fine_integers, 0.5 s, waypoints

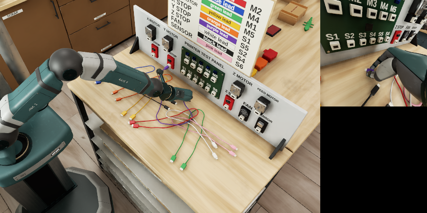R 296 669 14, -27 40 -87, 82 58 1, 1, tips 17 35 124, 16 58 125, 7 44 65. Base. Camera 810 4 1009, -44 44 -78, 71 70 -1
29618,66937,1404,-12268,-23793,-3267,121,1733,3513,12431,1577,5822,12527,657,4445,6467,0,0,0

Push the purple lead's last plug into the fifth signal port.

29430,66938,851,-9038,-28147,-704,30,1625,3906,12333,1650,5328,12455,655,4448,6580,27,0,5
